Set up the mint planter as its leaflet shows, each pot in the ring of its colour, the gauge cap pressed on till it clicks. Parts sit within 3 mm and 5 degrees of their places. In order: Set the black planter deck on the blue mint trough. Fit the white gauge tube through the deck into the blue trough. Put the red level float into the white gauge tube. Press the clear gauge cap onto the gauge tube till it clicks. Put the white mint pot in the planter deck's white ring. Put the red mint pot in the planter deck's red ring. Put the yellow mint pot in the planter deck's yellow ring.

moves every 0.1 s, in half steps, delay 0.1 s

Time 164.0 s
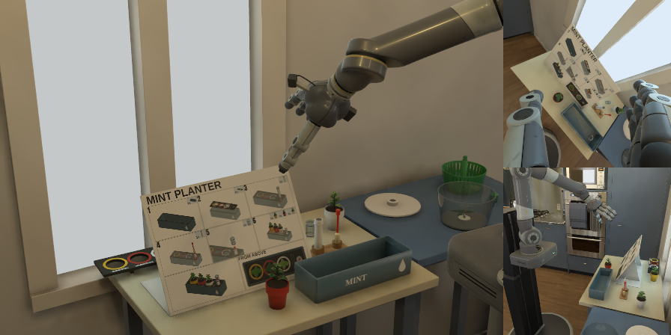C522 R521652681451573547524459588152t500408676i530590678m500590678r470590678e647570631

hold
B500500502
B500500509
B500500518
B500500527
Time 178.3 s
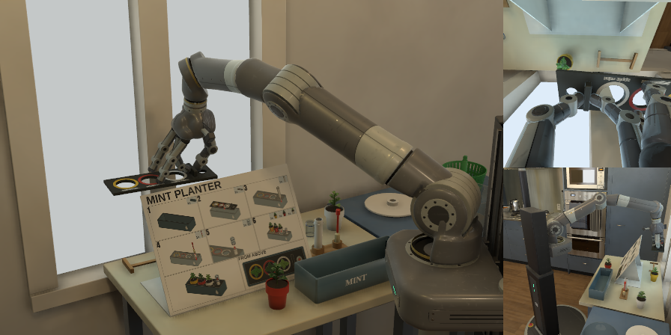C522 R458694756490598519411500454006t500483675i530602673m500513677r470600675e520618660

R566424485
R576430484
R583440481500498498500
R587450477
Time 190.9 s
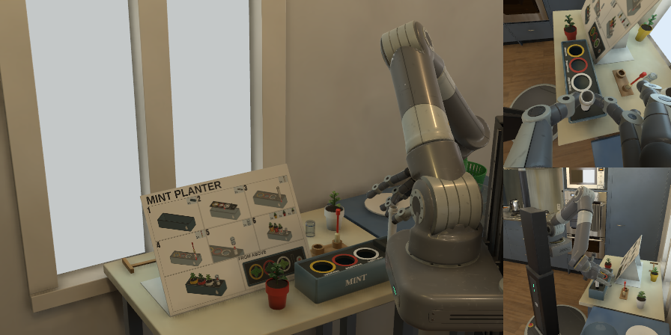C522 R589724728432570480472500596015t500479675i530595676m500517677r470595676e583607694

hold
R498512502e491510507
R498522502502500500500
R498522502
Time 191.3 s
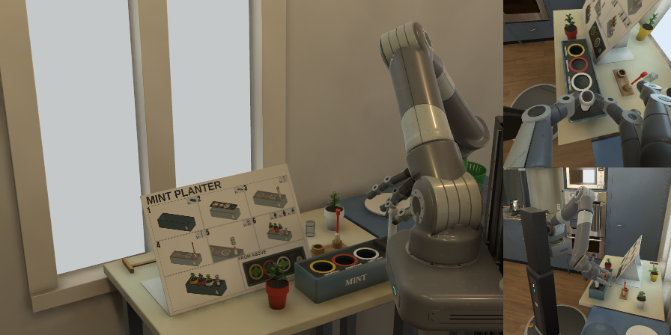C522 R589725728432570480472500596015t500479675i530595676m500517677r470595676e583608695

R500514500502502500500
R500506500
hold
hold
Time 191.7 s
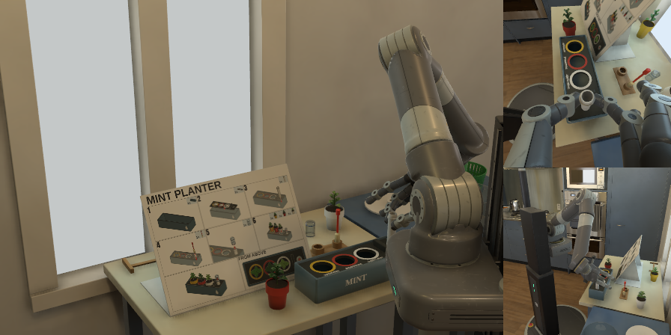C522 R588728729432570481472499596015t500479675i530595676m500517677r470595676e583610696

hold
R500512500
R500528500
R500542500
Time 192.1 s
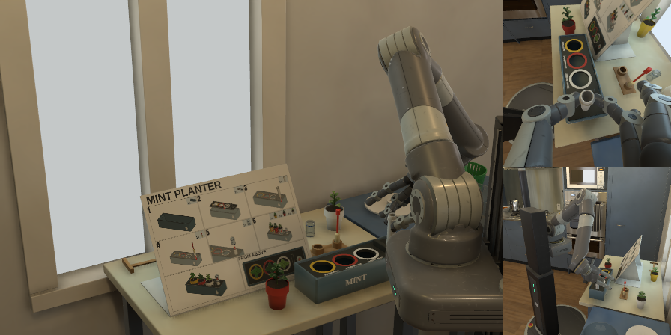C522 R588730729432571481472499596015t500479675i530595676m500517677r470595676e583610697

R500546500
R500538498
R500528498
R498522500
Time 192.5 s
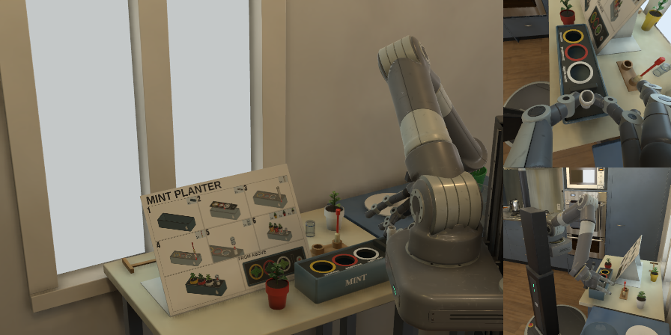C522 R588739729432570481472499596015t500479675i530595676m500517677r470595676e584617701

R498516500
R500508500
hold
hold
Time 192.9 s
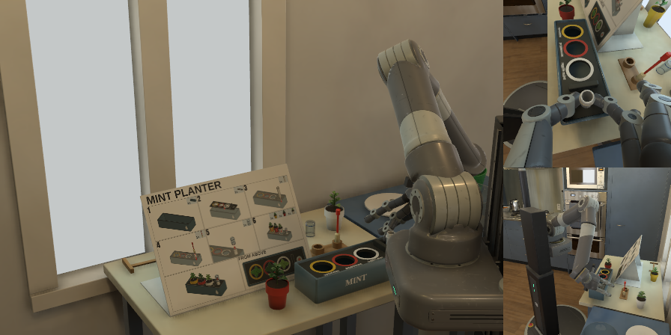C522 R588742729432570481472499596015t500479675i530595676m500517677r470595676e584619703

R500500500500498500500t500517493m500474488
Rt500506498m500491497
R500500500500498500500t500499500m500501500
Rt500498500m500502500
Rt500497500m500502500
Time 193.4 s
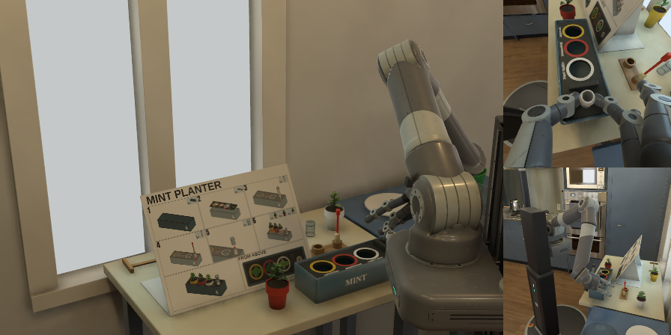C522 R588742729432570480471499596018t500478675i530595676m500519678r470595676e584619703

Rt500496500m500503500
Rt500492500i500514492m500508500r500514492
Rt500493501i500517491r500522487
Rt500496501i500517490r500523486
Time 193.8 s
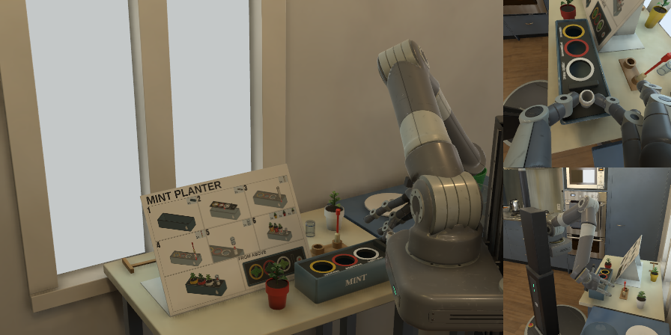C522 R588742729432570480471499596025t500474675i530597675m500522678r470597675e584619703

R500492500t500495500i500516489m500505500r500516489
R500476498t500497500i500512491r500509492e491486491
R496458504500502500500t500505500i500511491m500496500r500506494
R480444514500508500500t500504500m500496500
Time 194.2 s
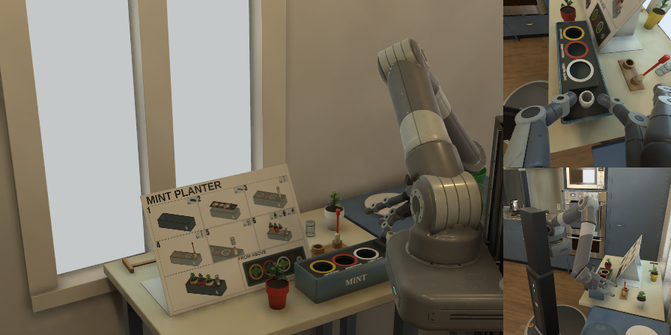C522 R588739729432571480471499596039t500468676i530621661m500530678r470621660e582616701

R469446527500518500500m500496500
R456466537500528500500
R451486543500534500500t500506498i500500499m500490497r500503497
R456494539498534500500t500501500i500502498m500499500r500505495
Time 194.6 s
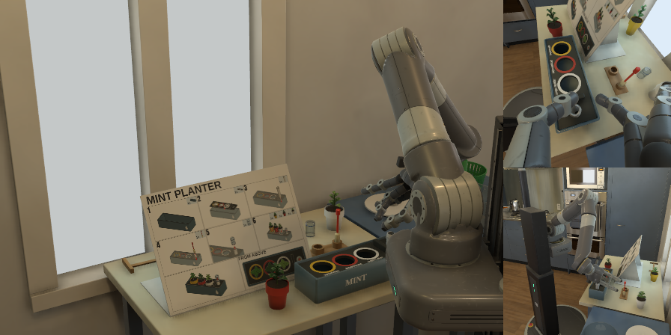C522 R582729735430571490484499599030t500472676i530622659m500526678r470619662e578610696

R462496534500536500500t500507498i500501499m500489497r500503497
R465496530502536500500t500499501i500505496m500502501r500506494
R465496530500536500500t500505499i500503498m500493498r500504496e452496481
R464494532500538500500t500498501i500505496m500505502r500507494e446498476
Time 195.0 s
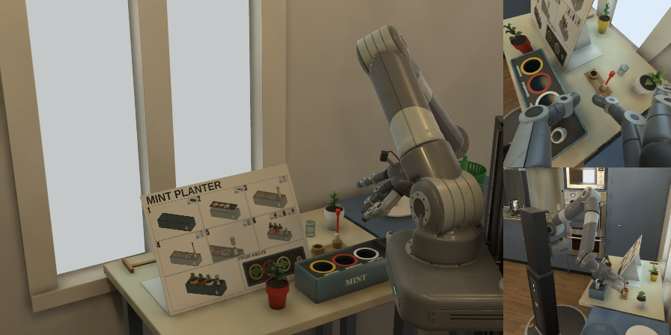C522 R572728744430571511515500599020t500476675i530622660m500519676r470618663e566609691

R458494536500536500500t500499501i500502498
R451492541502534500500
R449492543502530500500
R456492535502522500500
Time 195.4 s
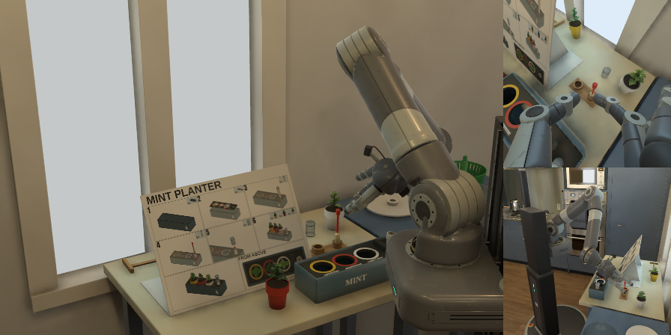C522 R563727752434571526538500593024t500475675i530624657m500522678r470623658e557608687

R469494525500514500500
R487498511
hold
R500500500
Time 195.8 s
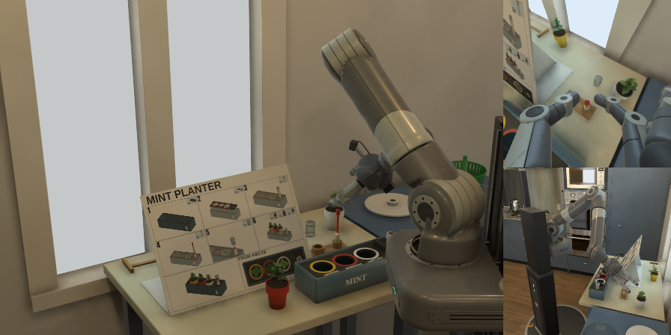C522 R556726758438571533548501588025t500475676i530624657m500523678r470624657e550609683

hold
R500506500
R500522500502500498500
R500536502t500505500m500496500
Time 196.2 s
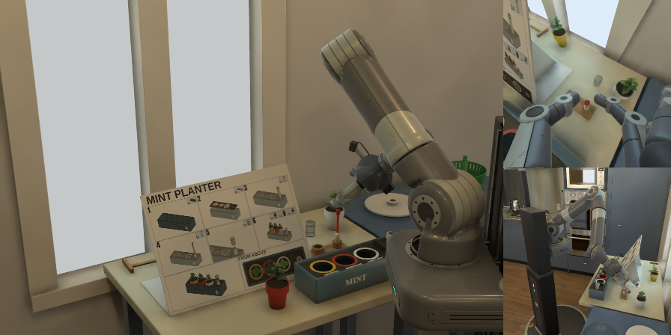C522 R556728758438571534548500588025t500475676i530625657m500523678r470624657e550610684

R500540500500500500500
R502532500m500495500
R502516500t500505500m500495500
Rt500505500m500495500
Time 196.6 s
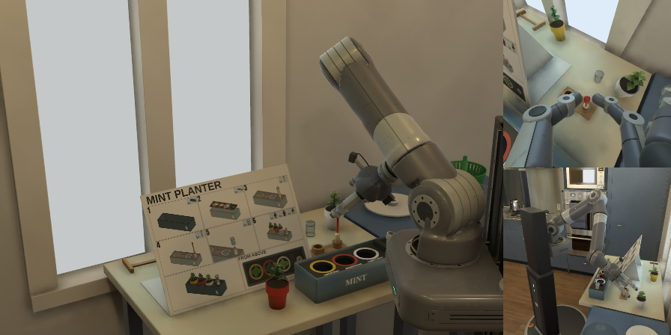C522 R557734758438571534548500588016t500479676i530625657m500519678r470624657e549614687

Rm500495500
Rt500505500m500495500
Rt500502499m500496498
Rt500511495i500495504m500482492r500497502
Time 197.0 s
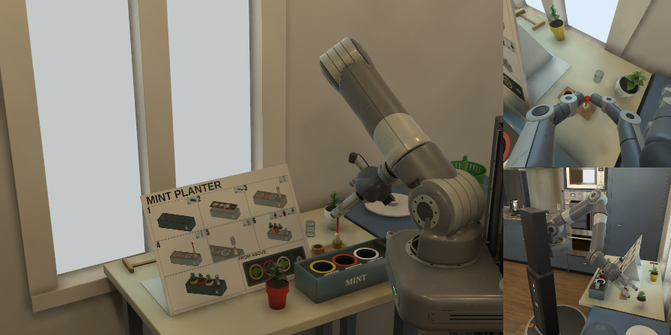C522 R557734758438571534548500588009t500483676i530625657m500515679r470624657e549614688

Rt500519491i500493506m500470484r500494505
Rt500523488i500493506m500466480r500490508
R500494500t500522489i500492506r500492506
R500476500t500522489i500492506m500466481r500494504
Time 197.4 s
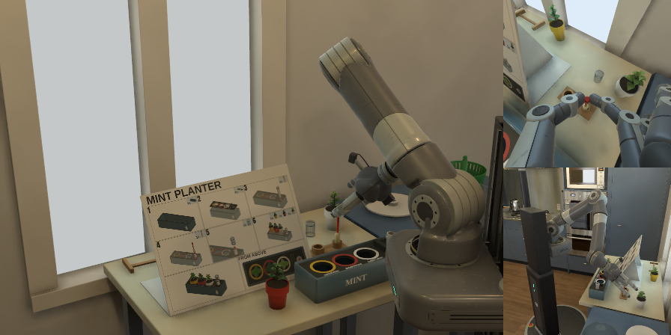C522 R556734758438571534548500588005t500485675i530617663m500513677r470612668e549614687

R505460494i500492506r500498502
R514450485500498500500i500492505
R527448471500492500500i500492505r500502499
R550450451500486500500i500492505e540456482
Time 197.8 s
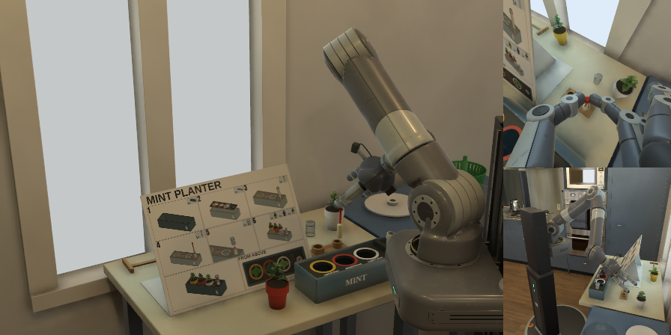C522 R558725756438571534547499588005t500485675i530608670m500513677r470608670e551608684

R563452438500480500500i500492504r500499501
R564452432498476500500
R564452432498474502500
R561452434498478502500i500495502
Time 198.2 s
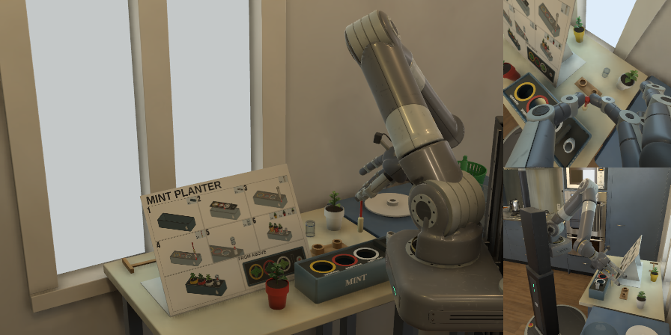C522 R572714742434571524533499594005t500485675i530599674m500513677r470607671e562598679

R555458440498484500500
R539470452498490500500
R525484471
R511496487
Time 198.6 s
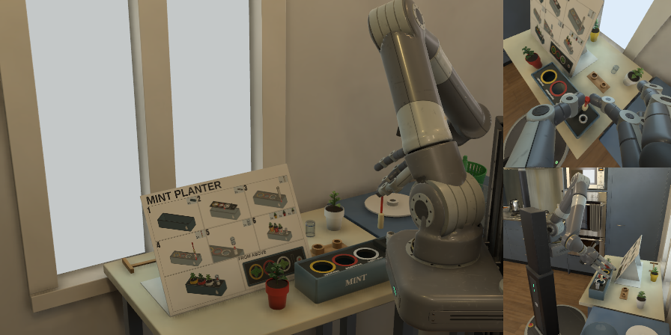C522 R582706730432571518524499597005t500485675i530595676m500513677r470607671e573589673

hold
hold
hold
R515500496502500500500
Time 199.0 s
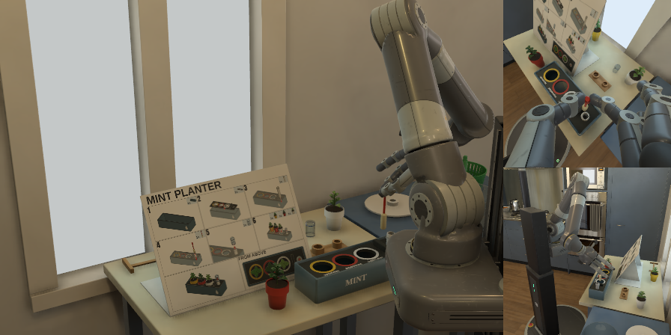C522 R583706729432571517524499597005t500485675i530595676m500513677r470607671e574589673

R525504493
R525512495502500498500
R517518496502500498500
R508516497
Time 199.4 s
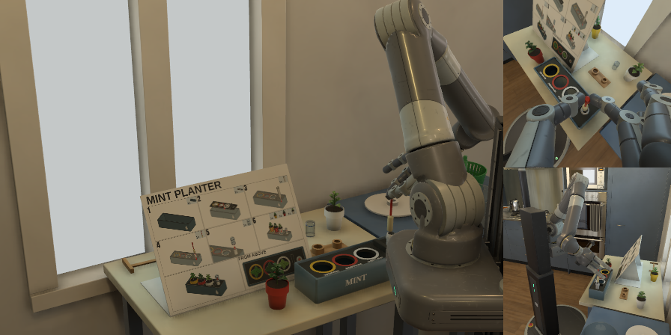C522 R587708728432571518524498597005t500485675i530595676m500513677r470607671e576589674

R504512498
R500506500
hold
R500500500
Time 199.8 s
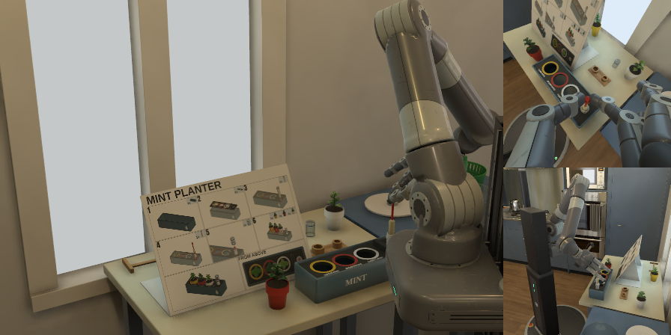C522 R588710728432571519524497597005t500485675i530595676m500513677r470607671e577591676

hold
R500504500
R500518500
R500536500e495524530
R500554500e495536544
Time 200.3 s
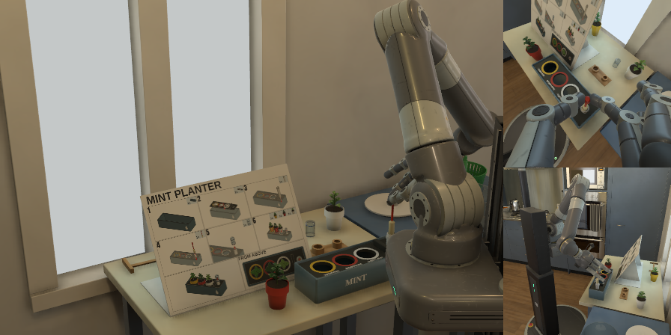C522 R588713728432571519524497597005t500485675i530595676m500513677r470607671e577594680

R500566500e499544548
R500568500e501548548
R500566500
R500552500
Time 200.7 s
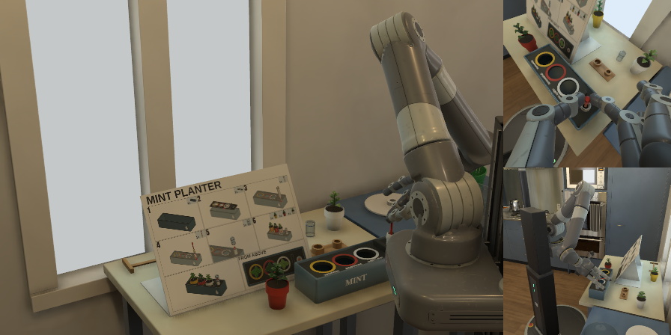C522 R588726728432571518523498597005t500485675i530595676m500513677r470607671e577602688

R500534498
R502516498
hold
hold
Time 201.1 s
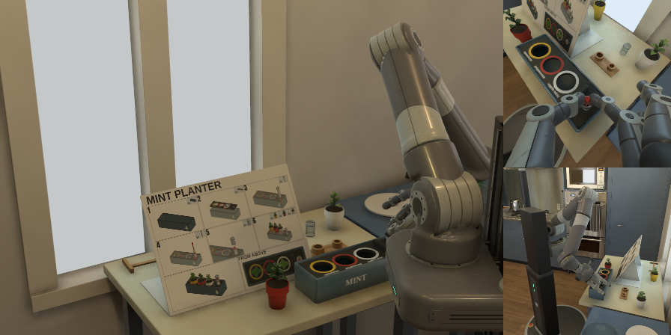C522 R588734728432571519524497597005t500485675i530595676m500513677r470607671e578608694

hold
R498500500500498500500t500511495m500482492
Rt500501500m500499500
R500500500500498500500t500498500m500501500
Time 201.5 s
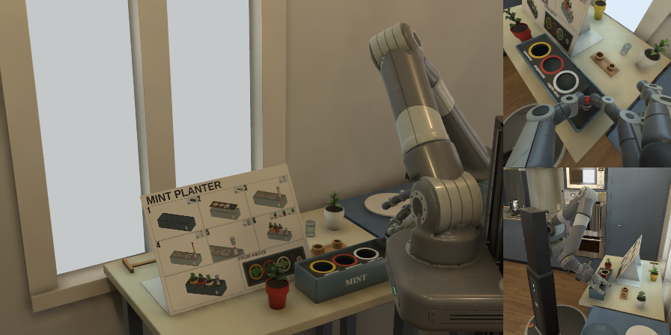C522 R588734728432571518523497597006t500485675i530595676m500513677r470607671e578608694

Rt500497500m500502500
Rt500497499m500502499
hold
R500496500t500497500i500502499m500504500r500501499
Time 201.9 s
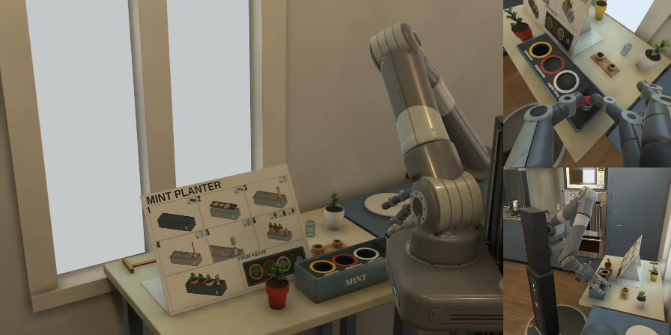C522 R588734728432571518522497597012t500481675i530595676m500516677r470607671e578608694

R500480500t500495501i500515492m500505501r500509494
R496462504t500494501i500517491m500506501r500513490
R473456525500494496500t500487501i500516490m500513501r500514489
R448458553499488490500t500488501i500515489r500510492
